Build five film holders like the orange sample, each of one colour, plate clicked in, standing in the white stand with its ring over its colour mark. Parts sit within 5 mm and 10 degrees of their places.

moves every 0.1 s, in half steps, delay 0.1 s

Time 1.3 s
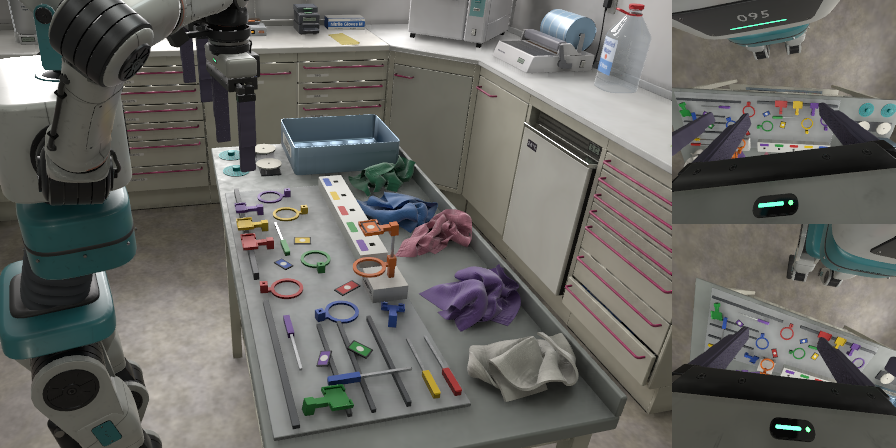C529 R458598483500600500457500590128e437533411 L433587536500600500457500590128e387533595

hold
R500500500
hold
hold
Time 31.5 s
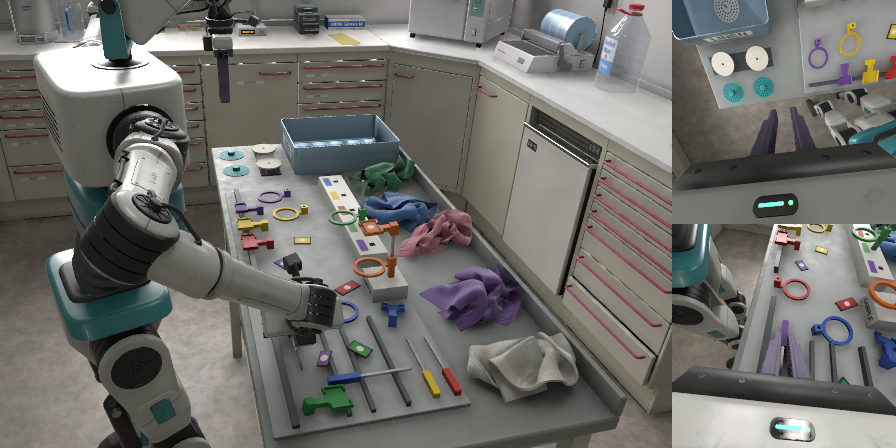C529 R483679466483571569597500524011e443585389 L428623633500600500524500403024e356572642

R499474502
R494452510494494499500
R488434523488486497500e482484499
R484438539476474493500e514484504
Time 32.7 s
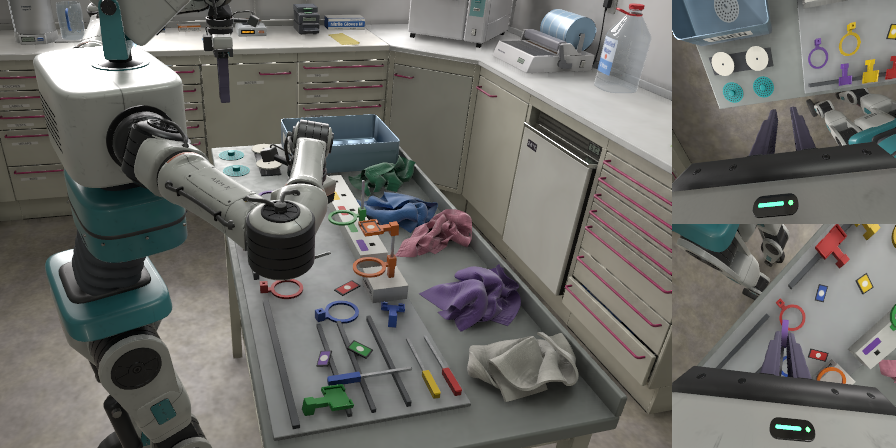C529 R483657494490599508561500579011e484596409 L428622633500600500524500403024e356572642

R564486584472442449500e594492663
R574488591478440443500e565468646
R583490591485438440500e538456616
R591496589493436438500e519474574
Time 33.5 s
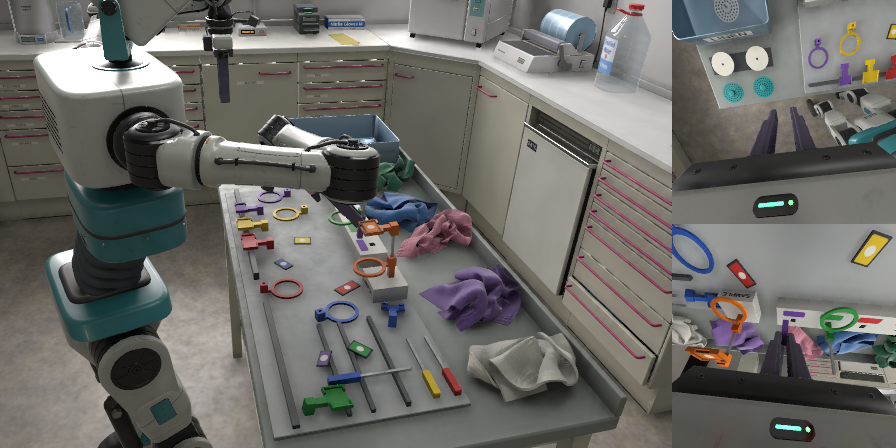C529 R520657532567573514479500598011e507594455 L428622633500600500524500403024e356573642

R525528520
R504518505
R501510498 L500500500
hold
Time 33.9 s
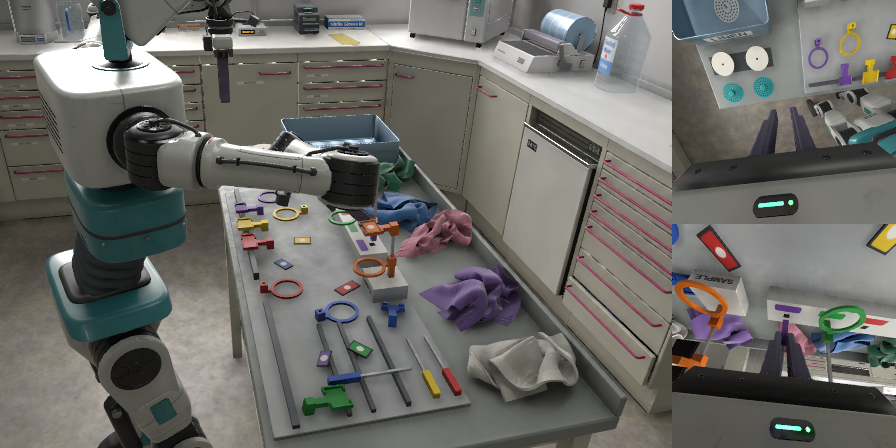C529 R524660535568571517476500597011e507596456 L428623633500600500524500403024e356573642

hold
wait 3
R497502501
R497508501500502500500
R497510501
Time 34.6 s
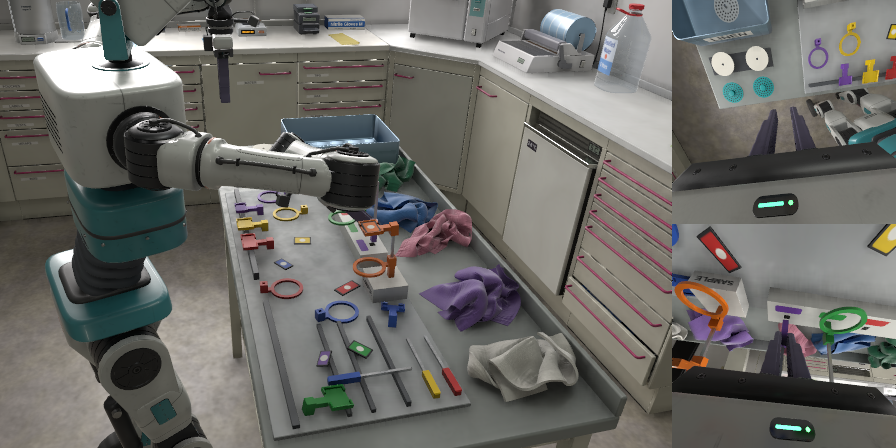C529 R524661534568571517476500597011e507596455 L428623633500600500524500403024e356573642

R499512502
R500512500
R498512499
R500510500
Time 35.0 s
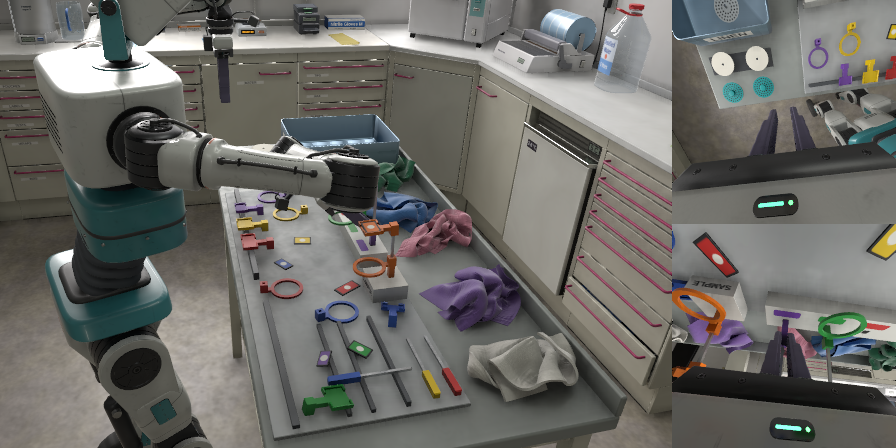C529 R523663535568571517477500597011e507598457 L428623633500600500524500403024e356573642

R500510500
R500510500
R500512500
R500512500
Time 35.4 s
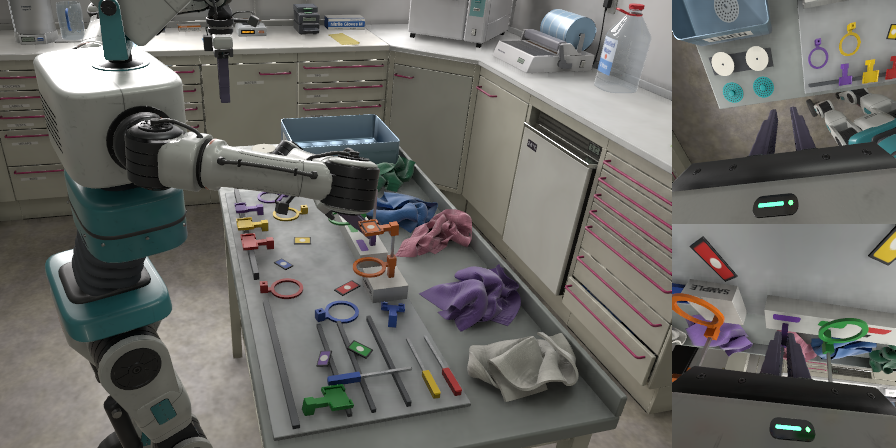C529 R523666535568571517477500597011e507599457 L428623633500600500524500403024e356573642

R498510499
R498510499
R500510500
R500512500
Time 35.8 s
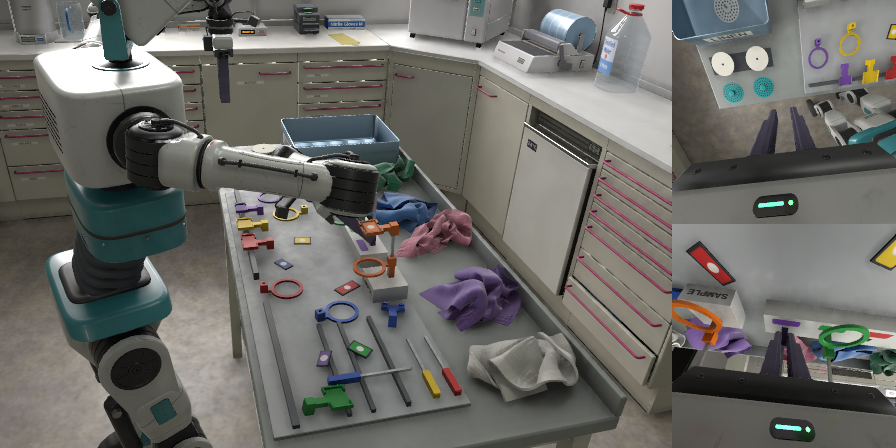C529 R523668535568571517477500597011e507600457 L428623633500600500524500403024e356573642

R500510500500500500510
R500508500
hold
hold
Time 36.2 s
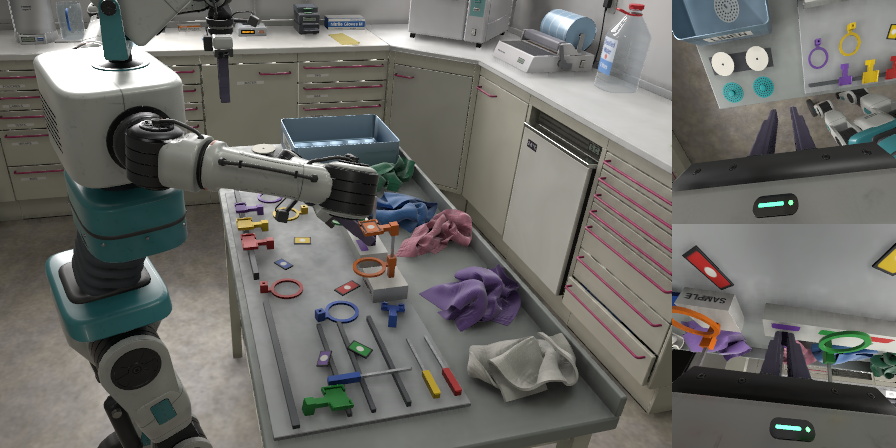C529 R523670535569571517476500597011e507601457 L428622633500600500524500403024e356573642

hold
hold
hold
hold
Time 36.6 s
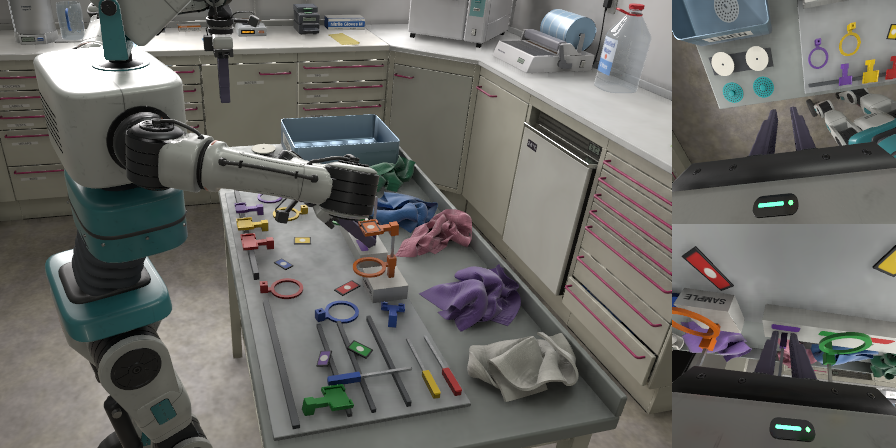C529 R523670535568571517477500597021e507601457 L428623633500600500524500403024e356573642

hold
hold
hold
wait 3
R492492498
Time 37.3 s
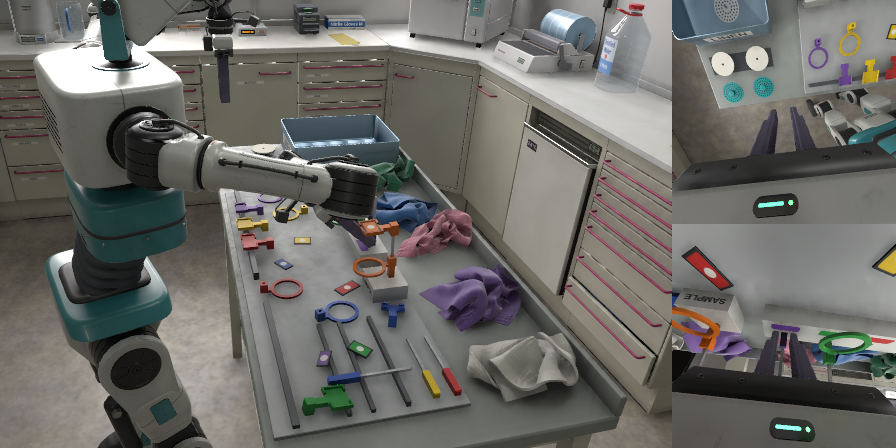C529 R523670535568571517477500597021e507601457 L428623633500600500524500403024e356573642

R482482494
R468468491
R455456482499506502500
R443450455501530503500e504470537
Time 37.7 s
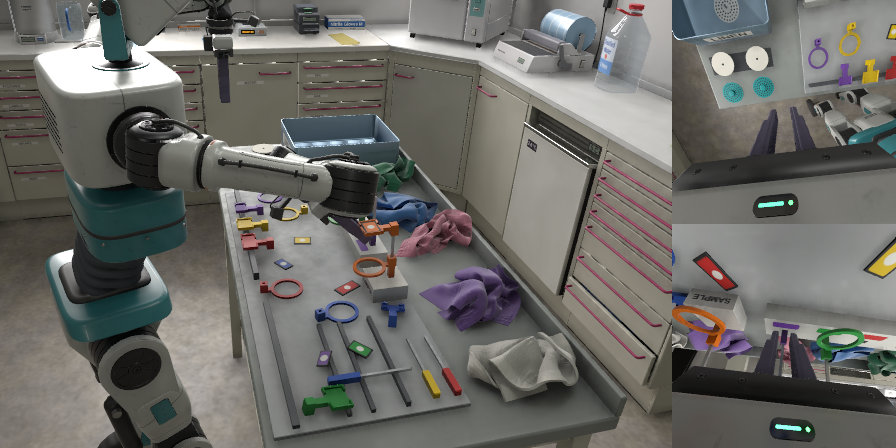C529 R519666534568571517476499597021e507600457 L428623633500600500524500403024e356573642

R436450427500556504497e506448564
R443458408498576503500e504434572
R453466400497586505500e496432561
R463470394500590504500e493428528
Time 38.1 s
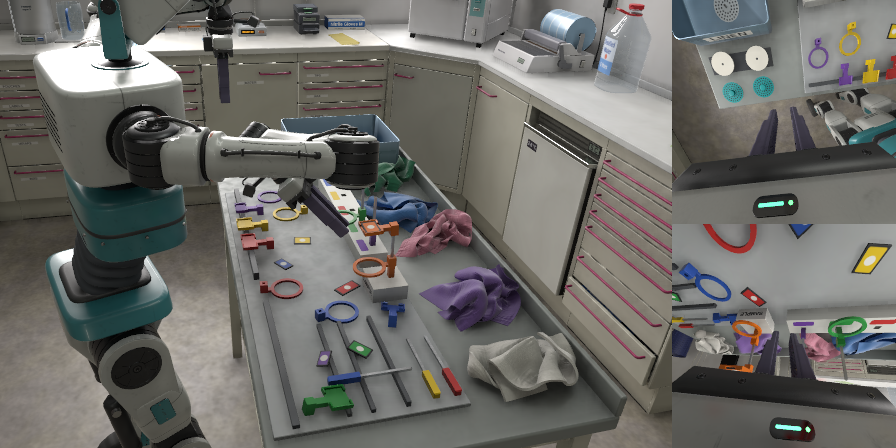C529 R506655517567573487520499598018e507587470 L428623633500600500524500403024e356572642

R469476391501592505500e490424494
R475480390501592505500e486426468
R480482393502592504500e481424449
R485488396502592504500e482448424
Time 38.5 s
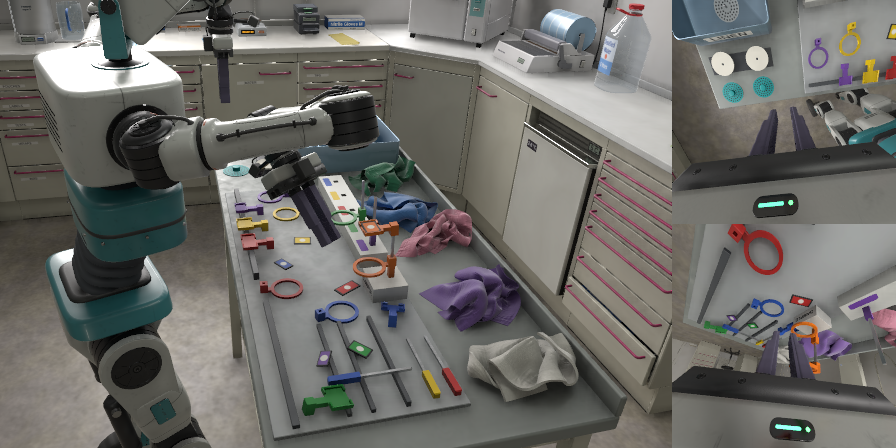C529 R500651497547575454571499571018e506574467 L428623633500600500524500403024e356572642

R492490400505590503500e484486402
R499494404505586503500e483512388
R503498409503584502500e478526389
R508502416503582499500e470526398
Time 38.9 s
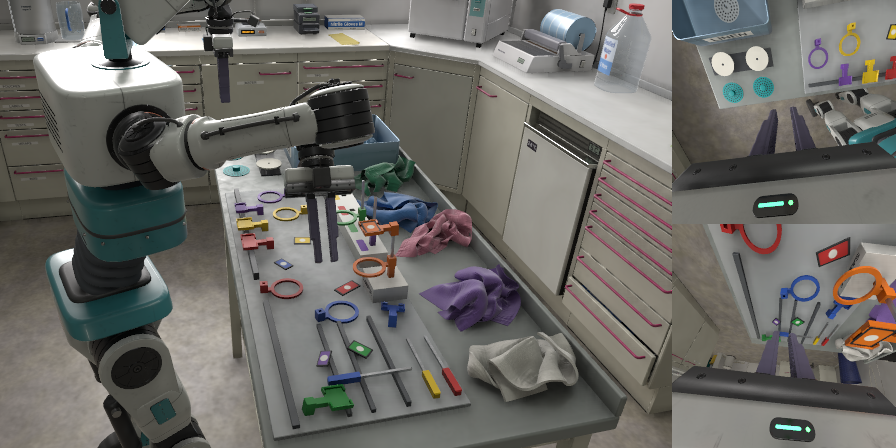C529 R499648475507578438599500511018e502569447 L428622633500600500524500403024e356572642

R516504423503578499500e466534405
R520508428502576497500e463542413
R522512432502574497500e462538426
R527516435501574498500
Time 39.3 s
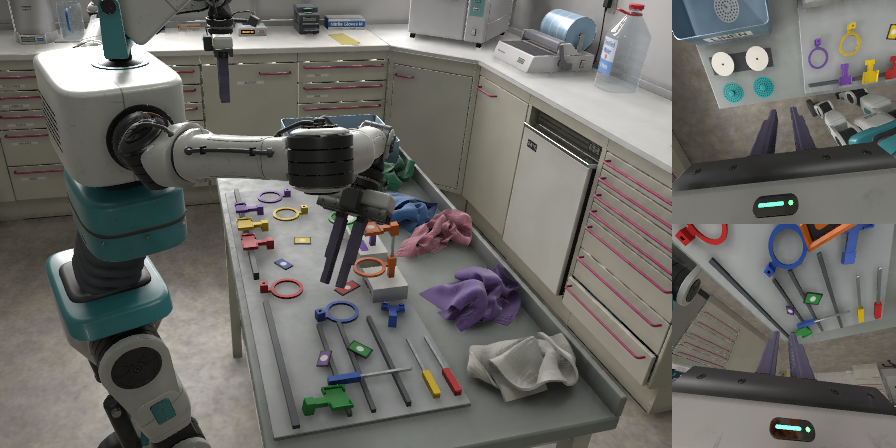C529 R502649458470580448588501452018e495577425 L428622633500600500524500403024e356572642

R531520440502574497500
R535528442500572496500
R540538445500566496500
R541552450499548497500
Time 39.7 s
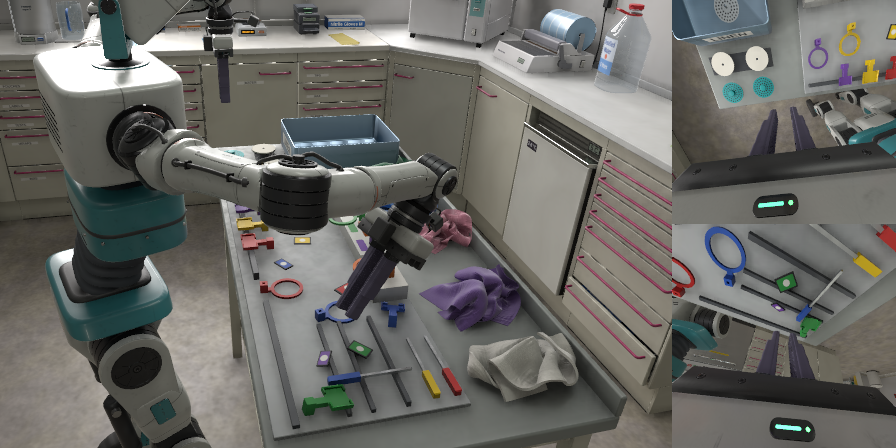C529 R508654444448581473548501412018e487584414 L428623633500600500524500403024e356572642

R536562459498528496500
R524552475498512496500
R511534490
R503516499
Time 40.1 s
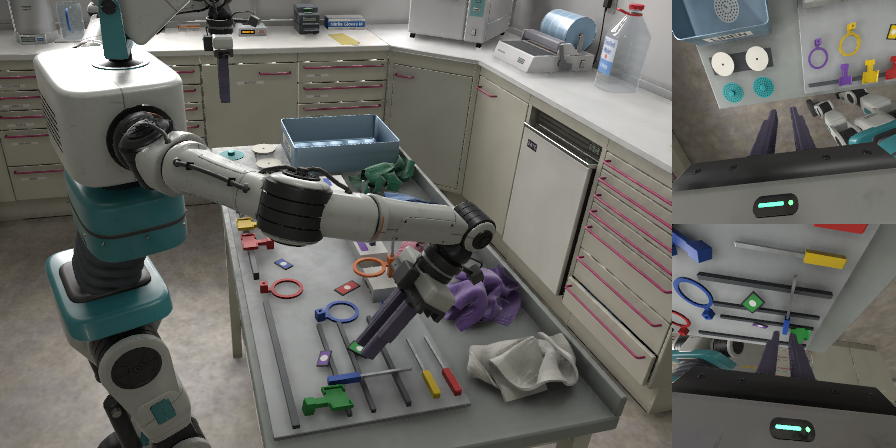C529 R516665435444582487522500403018e488587414 L428623633500600500524500403024e356572642

R502506501
hold
hold
hold
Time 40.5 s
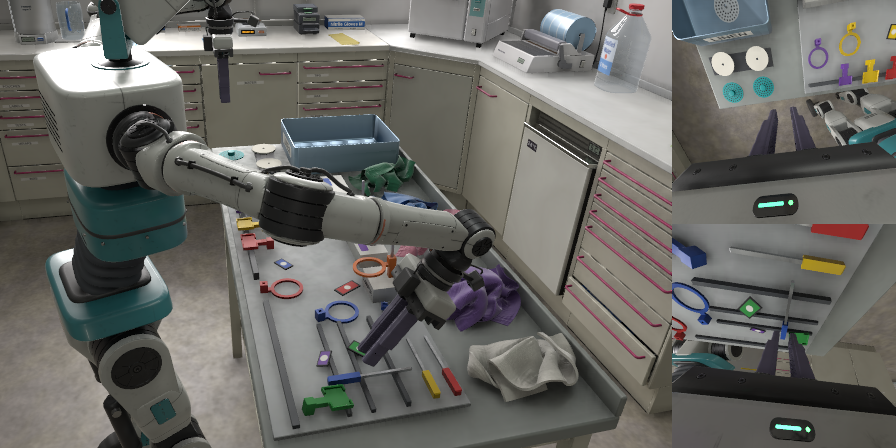C529 R516667435445582487523500403018e488587415 L428623633500600500524500403024e356572642

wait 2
R500516500
R502532501501498498500
R502540501e503516502
R500538500e503520502
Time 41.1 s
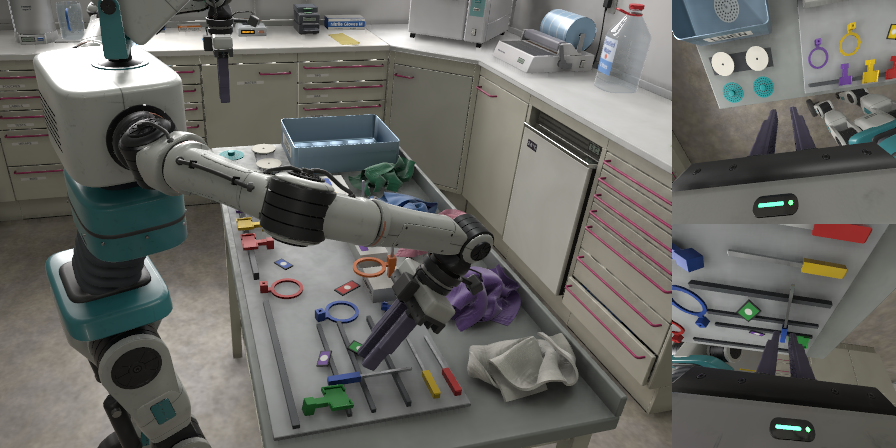C529 R516671435445582487524500403018e489588415 L428623633500600500524500403024e356572642

R499530497e504512505
R502518501
R502510501
hold
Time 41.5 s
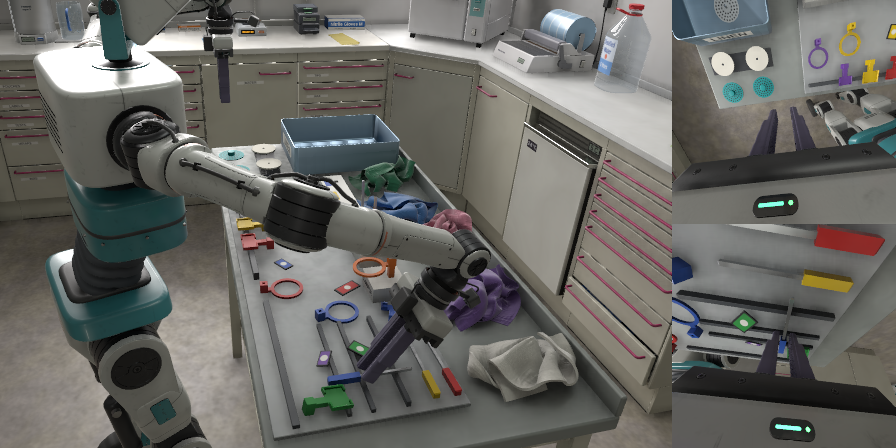C529 R516677435445583487524500403018e490591416 L428623633500600500524500403024e356572642

hold
R500500500500500500482
hold
hold
hold
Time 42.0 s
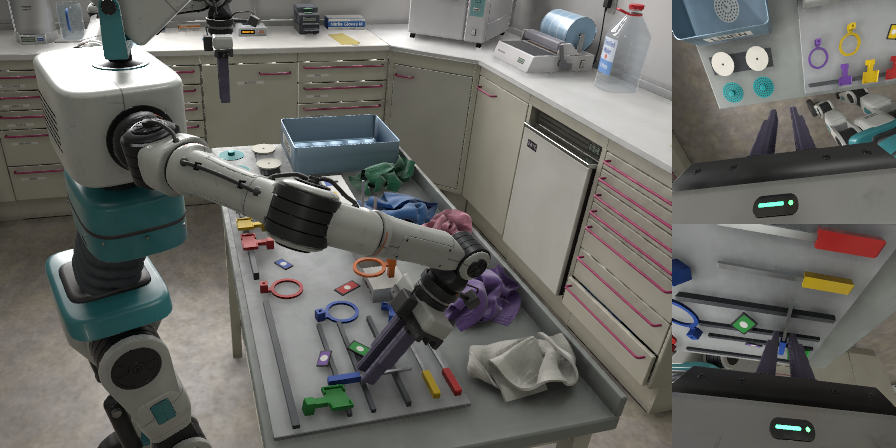C529 R516678435445583487524500403018e490591417 L428623633500600500524500403024e356572642

hold
hold
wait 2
R500488500
R498476503
